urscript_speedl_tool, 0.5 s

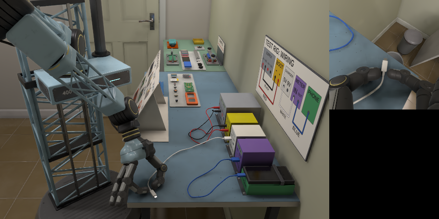R -41 674 664, 35 77 -54, -81 -5 -59, 12, tips 0 -19 158, 30 125 157, 0 16 160, -30 124 157. Base. Camera 683, 0 49 87, 100 -1 0

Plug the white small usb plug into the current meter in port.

speedl(in_tool([-0.001, 0.000, -0.001, 0.01, 0.40, 0.04]), a=5)
rq_move(235)
set_thumb([0.000, 0.000, 0.000])
set_index([0.000, 0.000, 0.000])
set_middle([0.000, 0.000, 0.000])
set_ring([0.000, 0.000, 0.000])
set_base([0.000, 0.000, 0.000])
